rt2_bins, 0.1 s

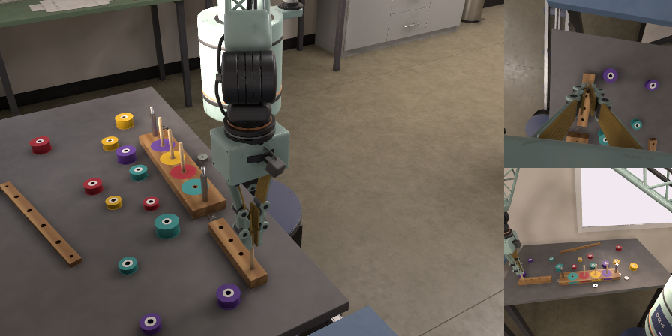R 831 -394 917, 0 0 -100, 2 -100 0, 9. Base. Camera 1492 -730 1574, -74 38 -56, 46 89 -1

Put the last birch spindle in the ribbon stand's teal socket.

0 127 128 136 128 128 128 255 128 128 128
